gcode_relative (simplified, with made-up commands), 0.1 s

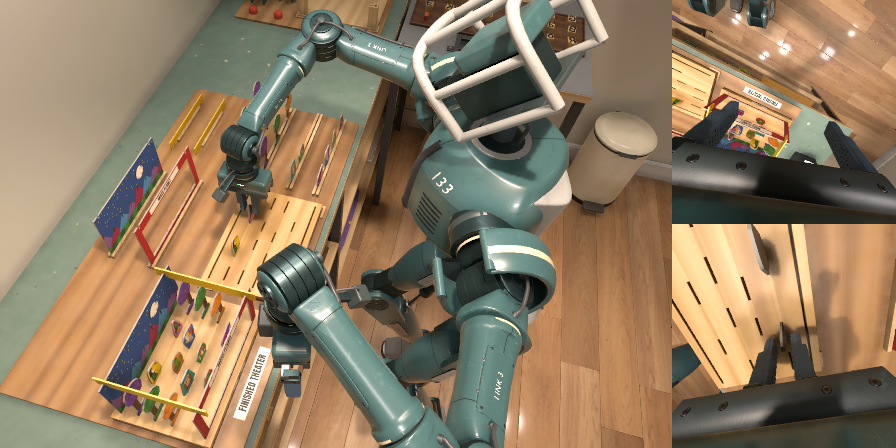R 489 -120 78, 0 0 -100, 97 -25 0, 19. L 350 327 328, 0 0 -100, 0 100 0, 110. Base. Camera 314 617 1046, -2 -58 -81, -100 -1 4

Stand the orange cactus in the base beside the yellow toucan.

T1 G91 G1 X-0.6 Y-0.9 Z8.4
